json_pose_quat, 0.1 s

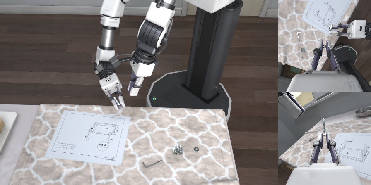R 663 144 856, 37 93 0, 89 -36 -30, 10. L 632 192 948, 28 -11 -95, -39 -92 -1, 10. Camera 1017 666 1598, -44 -51 -74, -74 67 -2
{"right": {"position": [0.663, 0.144, 0.856], "rotation": [0.481, -0.638, -0.302, -0.521], "gripper": 0.010}, "left": {"position": [0.632, 0.192, 0.948], "rotation": [0.026, 0.969, -0.195, 0.150], "gripper": 0.010}}

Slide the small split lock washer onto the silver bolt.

{"right": {"gripper": 0.000}, "left": {"position": [0.649, 0.166, 0.947], "rotation": [0.025, 0.971, -0.191, 0.145], "gripper": 0.007}}
